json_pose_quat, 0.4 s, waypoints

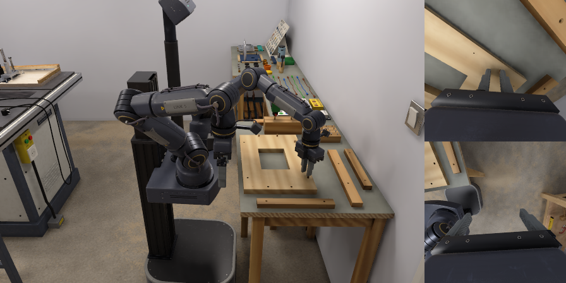R 206 -485 271, 0 0 -100, 0 -100 0, 110. L 516 -146 50, 1 1 -100, 57 -82 0, 20. Base. Camera 260 -1264 810, -9 86 -49, 100 10 -2
{"right": {"position": [0.206, -0.485, 0.271], "rotation": [0.001, -1.000, 0.000, 0.001], "gripper": 0.110}, "left": {"position": [0.516, -0.146, 0.050], "rotation": [0.002, -0.955, -0.296, -0.005], "gripper": 0.020}, "base": [0.000, 0.000, 0.000]}

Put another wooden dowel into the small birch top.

{"right": {"position": [0.206, -0.484, 0.272], "rotation": [0.000, -1.000, 0.000, 0.001]}, "left": {"position": [0.558, 0.008, 0.070], "rotation": [0.004, -0.955, -0.296, -0.005]}}
